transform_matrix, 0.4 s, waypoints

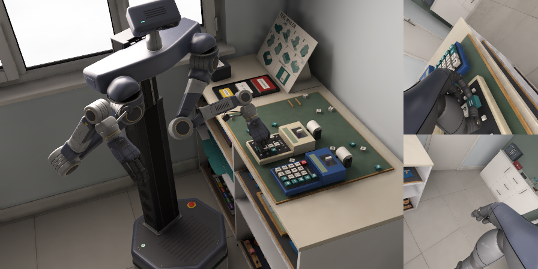R 276 -365 319, 1 0 -100, 100 1 1, 96, tips 15 -12 123, 21 106 124, 4 106 125, -13 107 122, -28 104 102. L 356 236 54, 10 18 -98, -88 47 0, 8, tips 18 -30 107, 19 -61 109, 7 -45 63, -10 -42 56, -22 -41 51. Base. Camera 1314 -1035 1406, -56 55 -62, 73 68 -7
right matrix: -0.006 1.000 0.005 0.276 1.000 0.006 0.002 -0.365 0.002 0.005 -1.000 0.319; gripper: 0.096; thumb: 0.015 -0.012 0.123; index: 0.021 0.106 0.124; middle: 0.004 0.106 0.125; ring: -0.013 0.107 0.122; little: -0.028 0.104 0.102
left matrix: -0.458 -0.883 0.101 0.356 -0.864 0.470 0.182 0.236 -0.208 -0.004 -0.978 0.054; gripper: 0.008; thumb: 0.018 -0.030 0.107; index: 0.019 -0.061 0.109; middle: 0.007 -0.045 0.063; ring: -0.010 -0.042 0.056; little: -0.022 -0.041 0.051
base: 0.000 0.000 0.000

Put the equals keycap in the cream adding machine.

right matrix: -0.006 1.000 0.006 0.276 1.000 0.006 0.002 -0.365 0.002 0.006 -1.000 0.319
left matrix: -0.459 -0.882 0.102 0.356 -0.863 0.471 0.182 0.236 -0.209 -0.005 -0.978 0.047; gripper: 0.000; thumb: 0.018 -0.039 0.103; index: 0.020 -0.051 0.103; little: -0.021 -0.041 0.052
